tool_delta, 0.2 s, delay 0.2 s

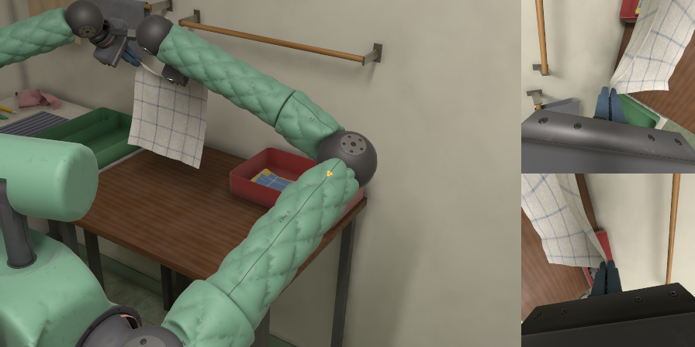R -136 509 1410, 41 68 61, 38 -73 57, 2. L -325 510 1538, 41 68 60, -38 73 -57, 2. Camera 903, 1 48 88, 100 -2 0

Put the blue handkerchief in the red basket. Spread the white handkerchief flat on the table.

R500500500500500500501 L500500499500500500501
